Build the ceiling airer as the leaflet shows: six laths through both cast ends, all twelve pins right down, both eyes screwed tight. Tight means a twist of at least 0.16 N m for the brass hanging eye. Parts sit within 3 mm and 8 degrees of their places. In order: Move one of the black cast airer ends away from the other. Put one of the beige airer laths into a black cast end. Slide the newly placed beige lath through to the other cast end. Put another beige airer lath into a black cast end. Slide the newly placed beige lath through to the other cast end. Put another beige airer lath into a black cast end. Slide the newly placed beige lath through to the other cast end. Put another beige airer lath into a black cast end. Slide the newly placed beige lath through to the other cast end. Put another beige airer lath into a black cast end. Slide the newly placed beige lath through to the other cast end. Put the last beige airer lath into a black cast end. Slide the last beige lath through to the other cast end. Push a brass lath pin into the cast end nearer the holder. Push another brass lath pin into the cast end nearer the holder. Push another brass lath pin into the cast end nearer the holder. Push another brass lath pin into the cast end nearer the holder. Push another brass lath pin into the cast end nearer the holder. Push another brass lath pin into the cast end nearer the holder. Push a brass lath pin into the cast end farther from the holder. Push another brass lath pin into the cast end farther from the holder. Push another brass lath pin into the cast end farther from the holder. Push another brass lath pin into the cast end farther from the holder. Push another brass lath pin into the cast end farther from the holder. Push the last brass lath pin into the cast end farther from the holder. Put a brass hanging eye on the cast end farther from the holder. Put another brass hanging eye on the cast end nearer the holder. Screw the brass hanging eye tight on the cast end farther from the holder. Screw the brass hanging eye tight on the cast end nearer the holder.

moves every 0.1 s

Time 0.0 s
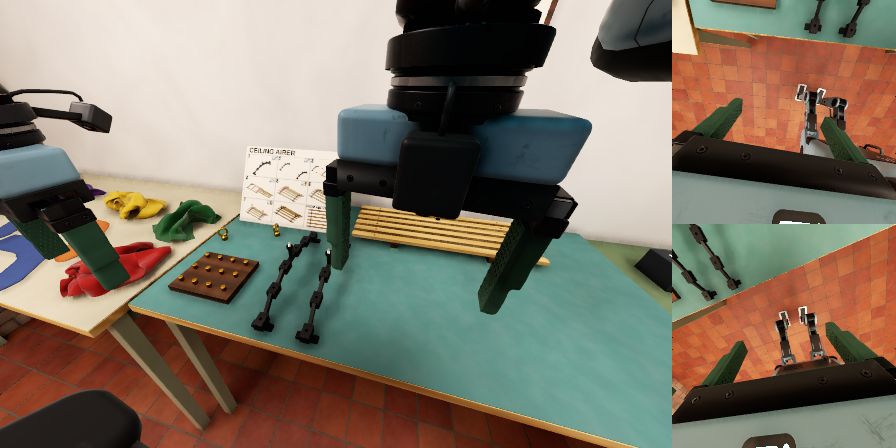C532 R515538284500600501592500461110e581501250 L428546298500600501592501460110e365506256 E523532

hold
R500497500e500504504 L500497500
R500490499e500507510 L500491499e499493500
R500482499e498505513 L500483499501500500500e499485499
R499476499501500500500e496499511 L500476500e499479498
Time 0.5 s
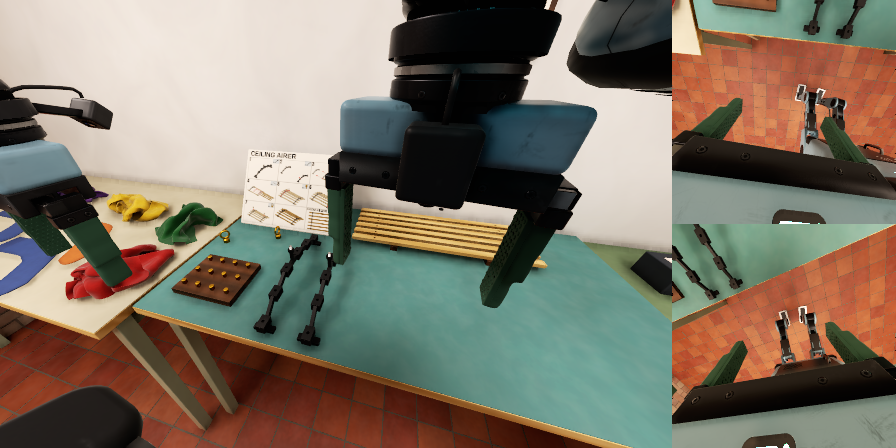C532 R516537285500600501592500461110e581508254 L429545299500600502592501460110e366508257 E523532

R499474499e494494508 L500473500e501476498
R500476500e495491505 L500476499e500477498
R500479500e496489503 L499479499e499478498
R500481500e496488501 L500481500e499477498
R500481500e496488501 L500481501e500477498
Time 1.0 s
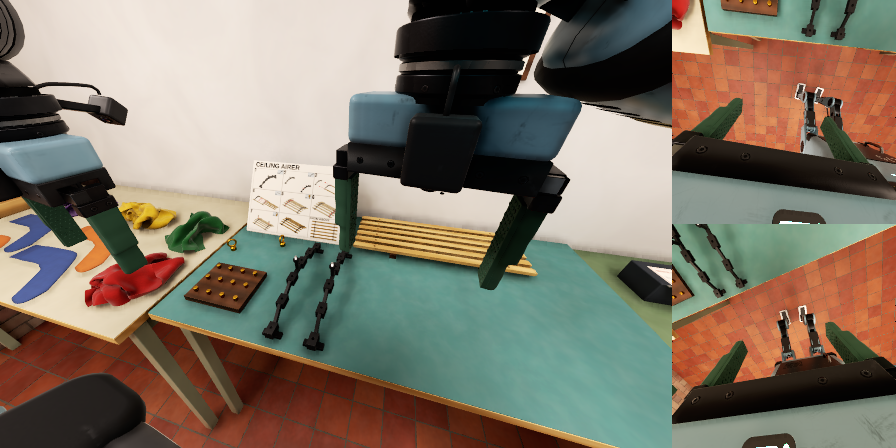C532 R517537289500600502592500461110e580515261 L430545303500600501592501460110e368507260 E523532

R501483500e496490501 L500483501e500478499
R501488501e497493501 L501487501e499479500
R500495502499500500500e498497501 L501494501499500500500e499484502
R500501502
L500502501
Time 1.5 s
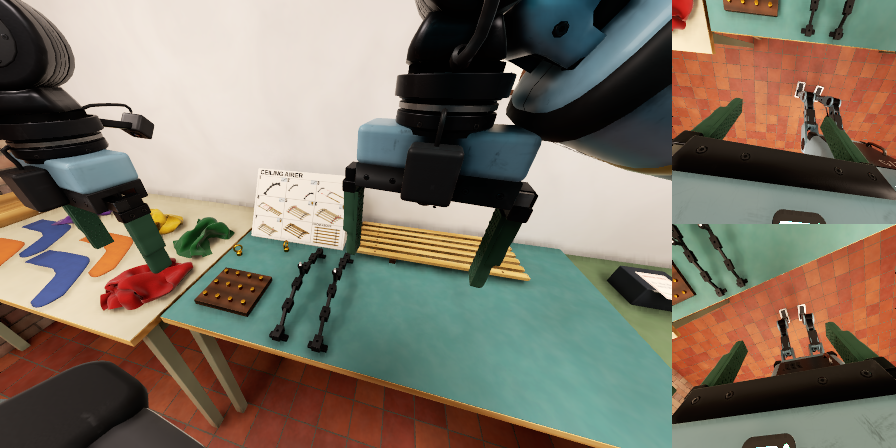C532 R519541293500600500592500461110e581521265 L432550307499600500592501460110e369506264 E523532

hold
R500498499
hold
L500499500 E489509
E467527
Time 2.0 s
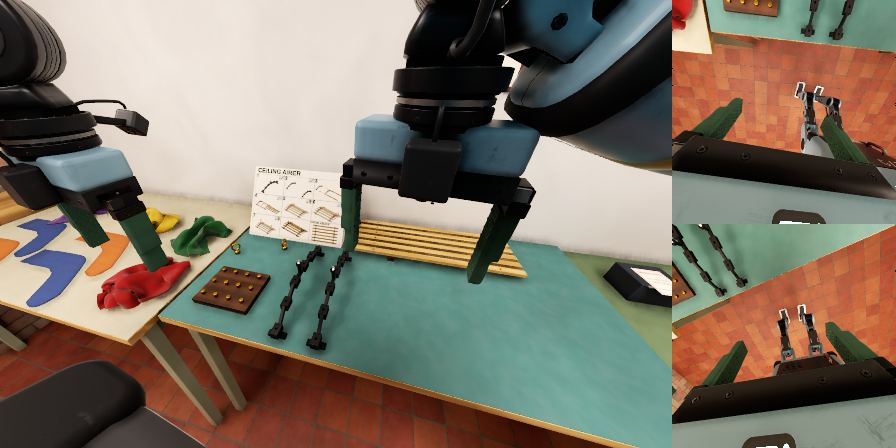C533 R518541294500600501593500463110e580520267 L430549306500600500592501462110e369506261 E521533

E446544
E441548
E457534
hold
hold
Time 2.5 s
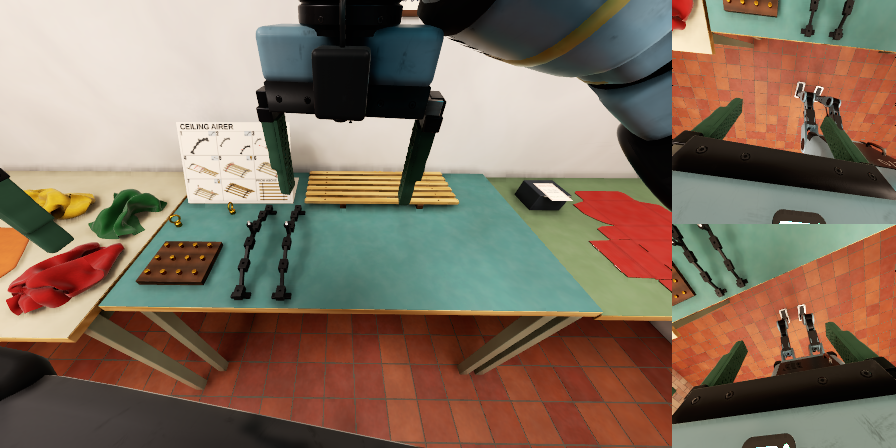C544 R502536298500600501599500485110e569516286 L414545289499600500599501484110e364502232 E508544

hold
hold
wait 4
R498500499499500501500
R496501497498500503500
R494502495496500504500e503501500
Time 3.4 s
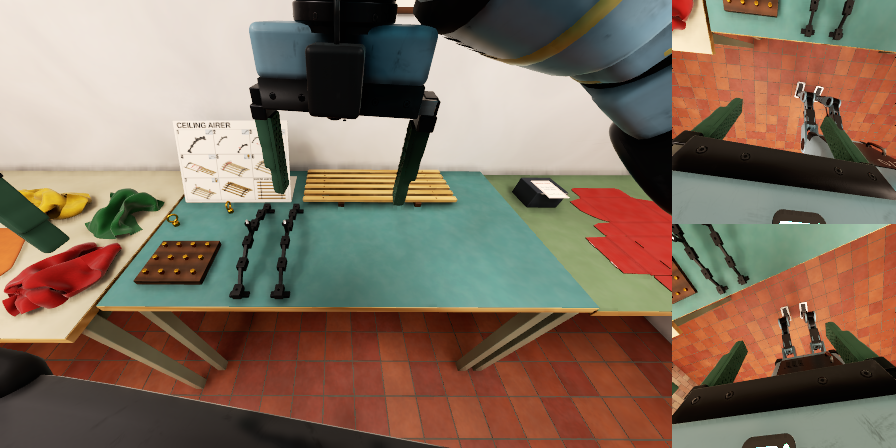C544 R500537297497600499599502486110e568517287 L414545289499600500599501485110e364502231 E508544

R493502493495501505500e504499499
R491501491494501507500e504498499
R488502489493501508500e505502500
R486499488492502510500e507500499
R486500487490503510500e508501499
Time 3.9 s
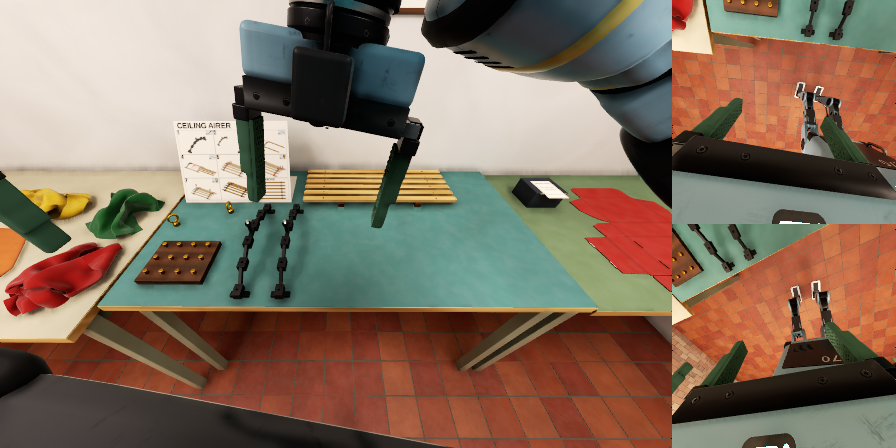C544 R494538292482597486597515482110e571517287 L414545289499600500599501485110e364502232 E508544

R484497485488504511500e509500498
R482495484486505512500e507501499
R481492483485506514500e510502499
R480488483483507515500e509502498
R480484483482509515500e510500498
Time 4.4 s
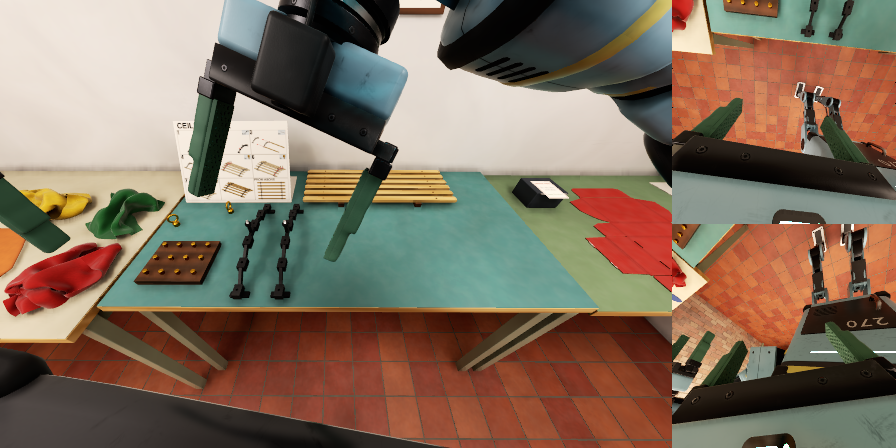C544 R484533283457583464588531465110e575516285 L414545289499600500599501485110e364501231 E508544

R480481486480511515500e511503499
R479475488478512515500e511502499
R480473493476513515500e511503499
R481471499475515515500e513503498
R483467506473517515500e514502497
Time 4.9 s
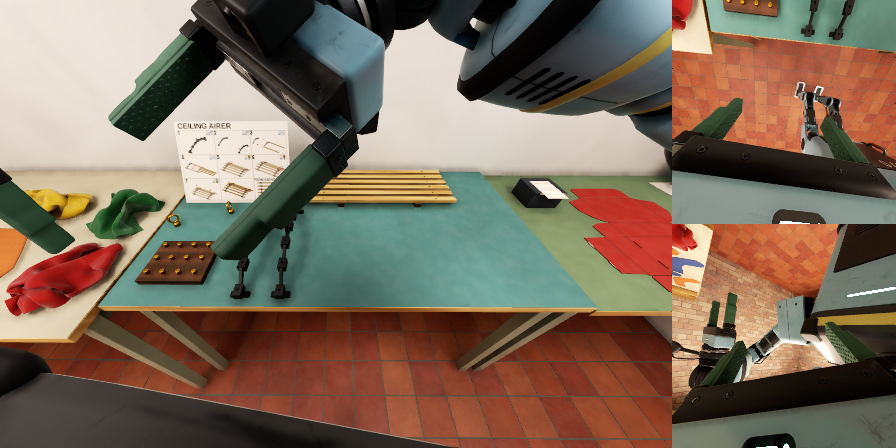C544 R473520280427548451566531431110e581519285 L414546289499600500599501485110e364502232 E508544

R485464513472518515500e514502497
R488464521471520514500e514503497
R491466529469521513500e514504497
R495469538467522512500e514504497
R499474547467524511500e514503496
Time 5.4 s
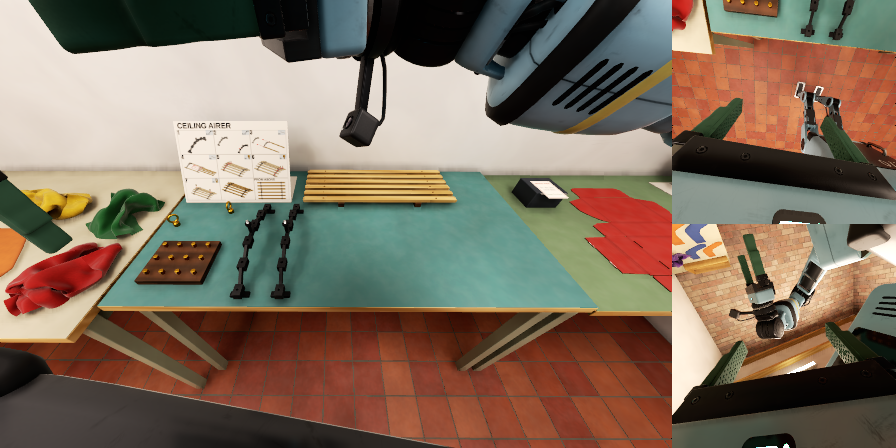C544 R468502294404502471529494404110e588519283 L414545289499600500599501485110e364502232 E508544

R505480555466525510500e515504496
R511488560465525509500e515503495
R517500563465526508500e514504496
R522509565464527506500e515503494
R528520564464527505500
